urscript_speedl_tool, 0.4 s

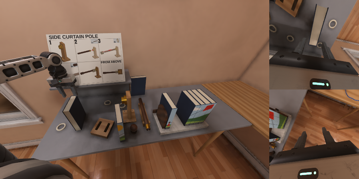R 487 254 24, 35 87 36, 72 0 -70, 54. L -377 356 422, 0 100 0, -99 0 -17, 54. Base. Head 24 37. Camera 1358, 0 60 80, 100 0 0

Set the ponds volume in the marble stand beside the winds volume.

speedl(in_tool([0.000, 0.000, 0.000, 0.00, 0.00, 0.00]), a=5) # right
rq_move(130) # right
speedl(in_tool([0.000, 0.001, 0.095, 0.00, 0.00, -0.02]), a=5) # left
rq_move(130) # left
set_base([0.000, 0.000, 0.000])
set_head([0.00, 0.00])
